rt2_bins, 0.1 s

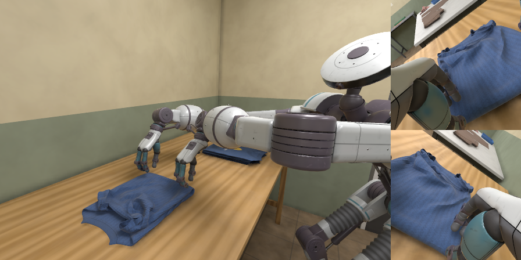R 944 -225 66, 0 0 -100, 67 74 0, 30, tips 21 33 153, 30 83 155, 6 84 155. L 784 -79 64, 0 1 -100, -69 -73 -1, 30, tips 22 -33 153, 30 -83 154, 5 -83 154. Base. Camera 851 633 454, -14 -96 -24, -99 14 0

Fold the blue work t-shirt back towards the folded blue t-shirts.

0 127 128 125 130 128 126 189 128 128 128 128 128 128 128 128 128 128 127 125 128 126 128 191 128 128 128 128 128 128 128 128 128 128 128 128
